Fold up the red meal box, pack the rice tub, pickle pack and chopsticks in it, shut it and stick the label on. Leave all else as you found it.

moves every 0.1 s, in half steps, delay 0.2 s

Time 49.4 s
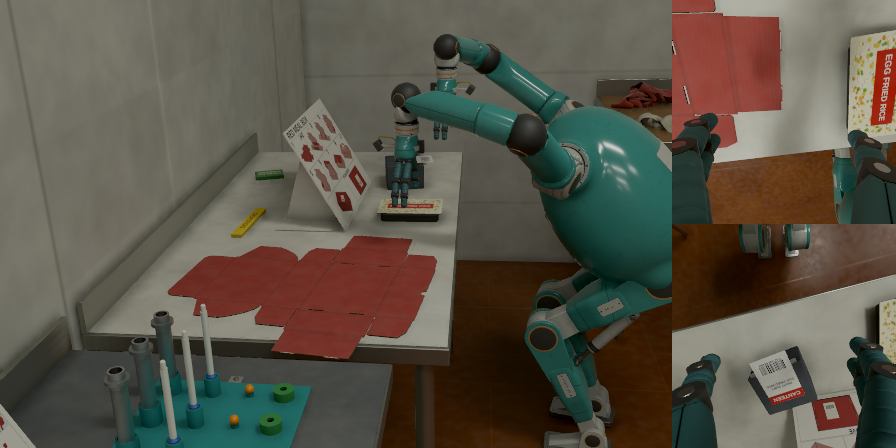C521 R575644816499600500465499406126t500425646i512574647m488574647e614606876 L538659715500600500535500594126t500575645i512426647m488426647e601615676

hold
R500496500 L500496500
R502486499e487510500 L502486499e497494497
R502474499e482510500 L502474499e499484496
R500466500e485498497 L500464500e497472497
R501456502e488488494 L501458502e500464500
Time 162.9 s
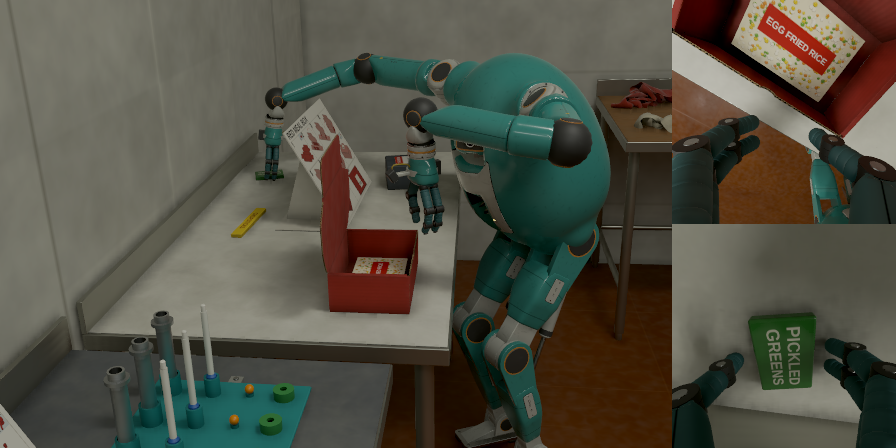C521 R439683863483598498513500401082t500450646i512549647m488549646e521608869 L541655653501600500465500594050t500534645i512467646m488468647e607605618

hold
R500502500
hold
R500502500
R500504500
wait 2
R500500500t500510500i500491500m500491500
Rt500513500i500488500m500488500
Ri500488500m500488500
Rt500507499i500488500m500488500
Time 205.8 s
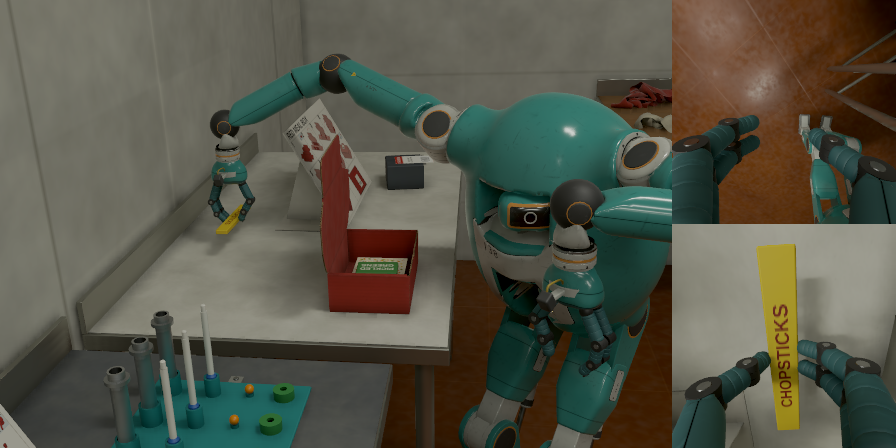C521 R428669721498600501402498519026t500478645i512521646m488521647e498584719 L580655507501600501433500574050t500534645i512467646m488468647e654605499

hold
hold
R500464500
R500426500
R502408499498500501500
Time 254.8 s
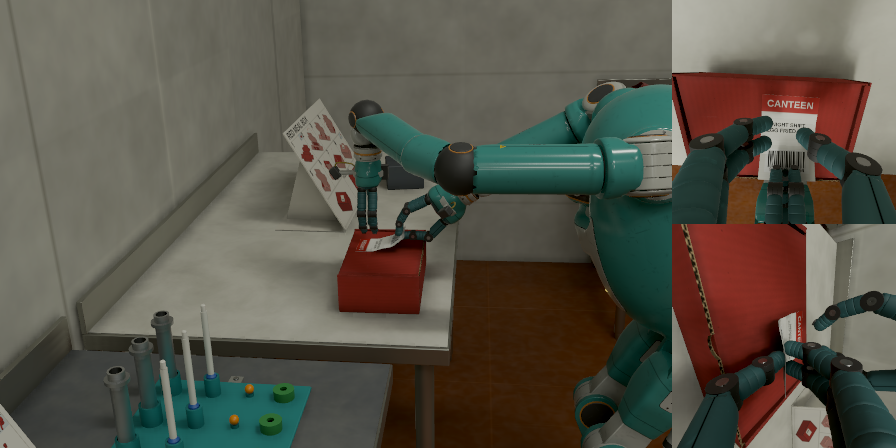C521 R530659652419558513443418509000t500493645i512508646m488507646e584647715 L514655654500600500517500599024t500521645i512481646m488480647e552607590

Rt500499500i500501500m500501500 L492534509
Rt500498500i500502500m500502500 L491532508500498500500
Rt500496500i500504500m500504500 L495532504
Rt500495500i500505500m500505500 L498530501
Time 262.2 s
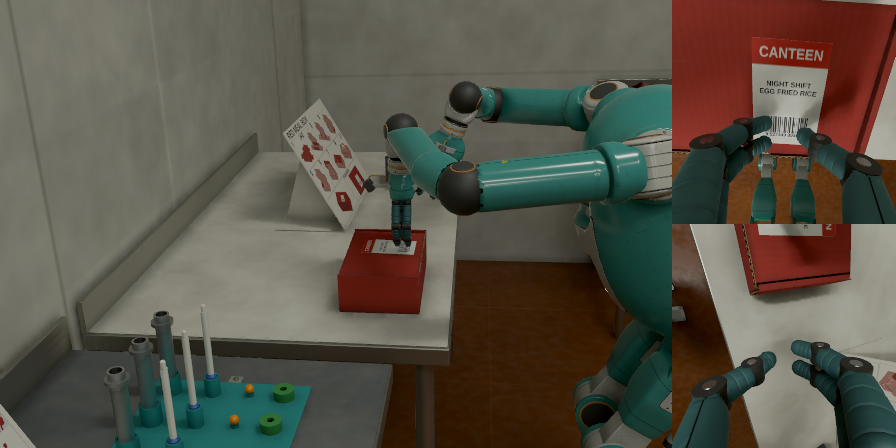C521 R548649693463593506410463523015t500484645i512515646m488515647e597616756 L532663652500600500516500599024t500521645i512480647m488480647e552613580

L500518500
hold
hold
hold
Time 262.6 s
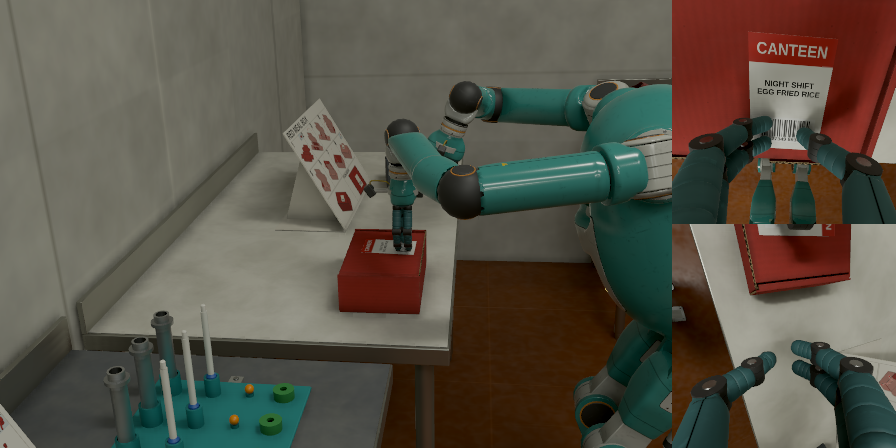C521 R548649693463593506410463523015t500484645i512515646m488515647e597616756 L532665652500600501516499599024t500521645i512480646m488480647e553615580

hold
R501494514t500495501i500505501m500505500 L500480500t500505500i500494501m500495500
R504488530t500487501i500513501m500513500 L500448497t500515500i500484501m500485500
R506486539i500512500m500512500 L497428487t500513500i500486500m500487500
R508486538 L498434468i500491500m500491500e500456474
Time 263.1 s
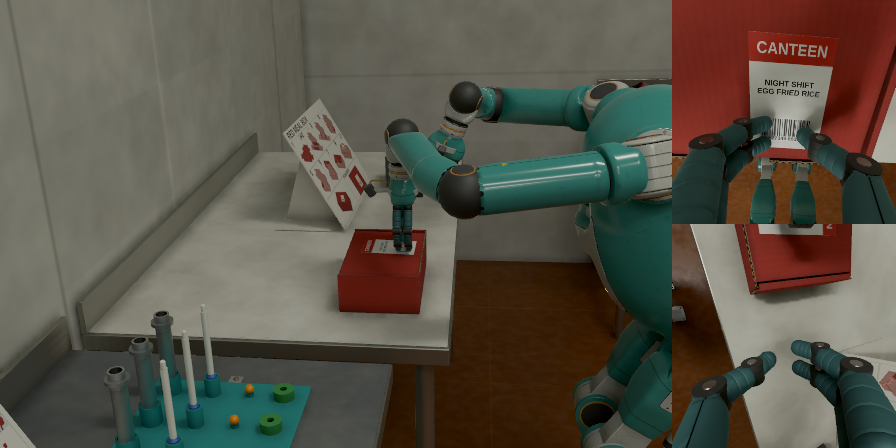C521 R548649694463593506410463523016t500483645i512516646m488516647e598616757 L532664652500600500516500599026t500522645i512479647m488479647e552614580

R506488536 L493446444t500502500e504454451
R505488535 L491458422e508464434
R505486535 L490462415e513472427
R506488536 L492464414e519462425
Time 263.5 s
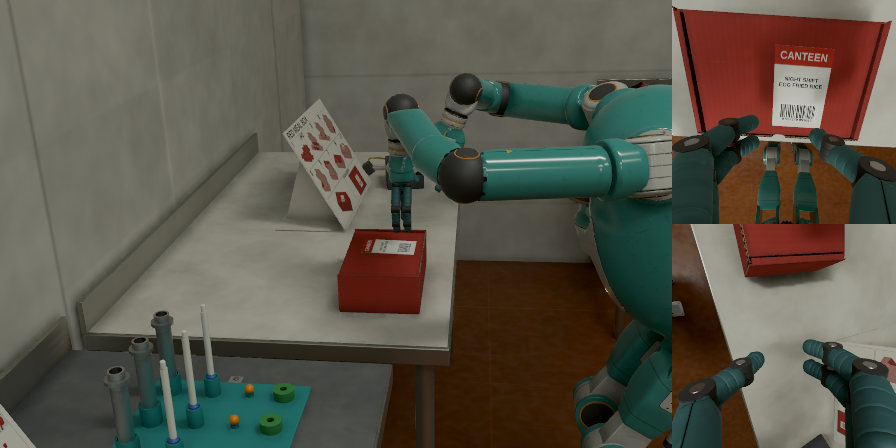C521 R550646703463593506410463523039t500471646i512527646m488527647e604613763 L531650645500600500516500599051t500534645i512467647m488467647e553605574

R506488536 L489464414e523462427
R507488533 L490466421
R504492520 L495480450
hold
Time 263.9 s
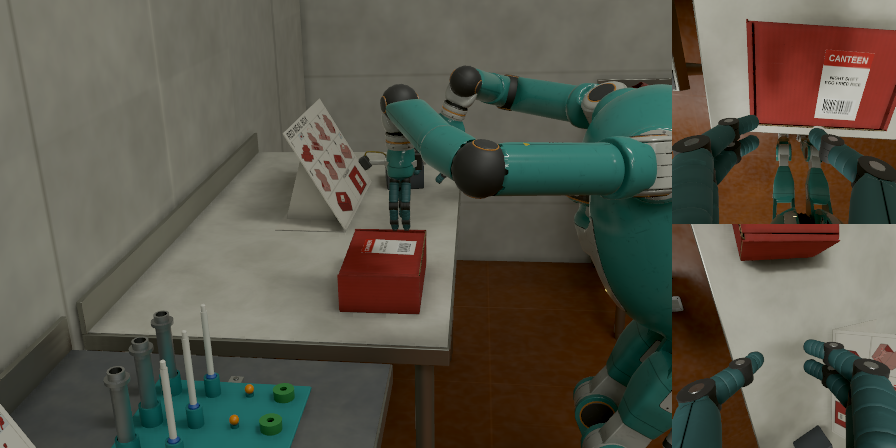C521 R551643710463593506410463523040t500471646i512528646m488528647e611610767 L529642626500600500516500599050t500534645i512467647m488467647e557597557

hold
L498500501
hold
hold
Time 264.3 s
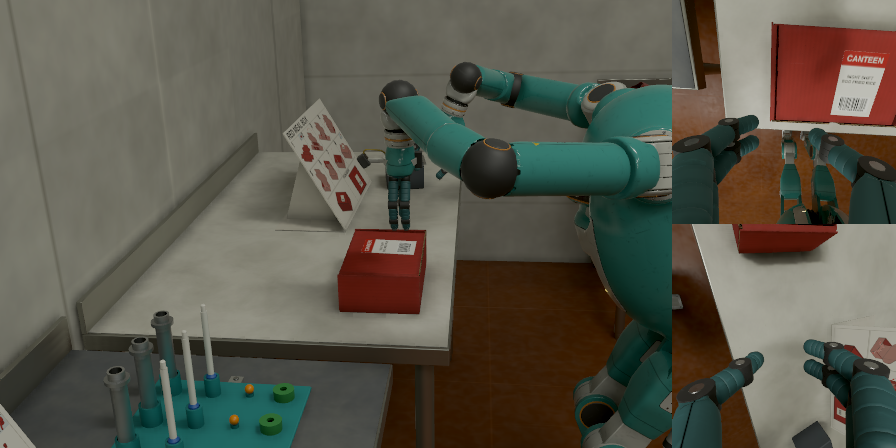C521 R552642713463593506410463523040t500471646i512528646m488528647e613609769 L528640620500600500516500599050t500534645i512467647m488467647e559596552

hold
hold
hold
hold
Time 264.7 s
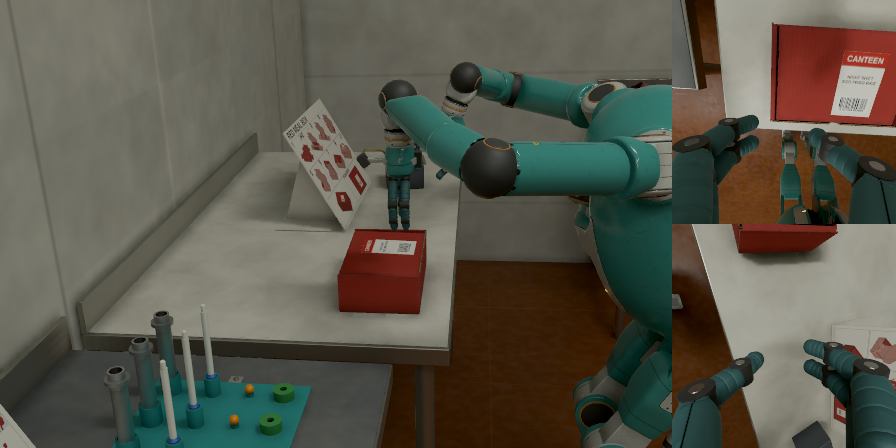C521 R552642713463593506410463523040t500471646i512528646m488528647e613609769 L528639620500600500516500599050t500534645i512467647m488467647e559596553

hold
hold
hold
hold
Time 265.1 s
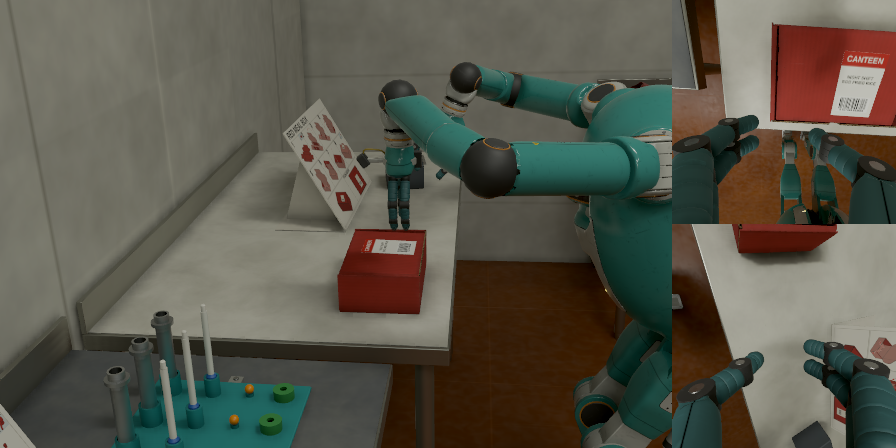C521 R552642713463593506410463523040t500471646i512528646m488528647e613609769 L528639620500600500516500599050t500534645i512467647m488467647e559596553

done
